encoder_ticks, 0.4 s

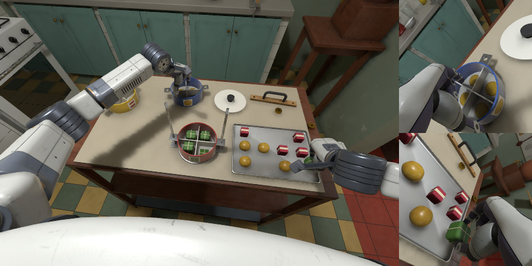R joints 89 78 -121 141 20 -74 76, 399 -328 91, 4 -29 -96, 100 0 4, 19, tips 15 23 124, 15 71 125, 6 44 63, -10 41 57, -22 42 52. L joints 59 31 -58 78 49 -62 19, 689 155 93, 0 0 -100, -94 35 0, 61, tips 15 5 125, 15 -99 125, 6 -44 74, -10 -40 66, -21 -39 59. Torso joints 743. Base. Head 7 56. Camera 120 9 602, 56 7 -83, 13 -99 0
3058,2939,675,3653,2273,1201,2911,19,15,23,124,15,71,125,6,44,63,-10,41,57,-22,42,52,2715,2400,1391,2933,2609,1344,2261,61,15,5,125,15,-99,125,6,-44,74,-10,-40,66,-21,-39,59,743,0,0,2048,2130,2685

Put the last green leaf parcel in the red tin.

3039,2768,731,3660,2334,1066,3006,4,15,32,123,16,61,124,6,44,63,-10,43,56,-22,42,51,2715,2399,1391,2930,2611,1345,2259,61,15,5,125,15,-98,125,6,-44,74,-10,-40,66,-21,-39,60,743,0,0,2048,2132,2684
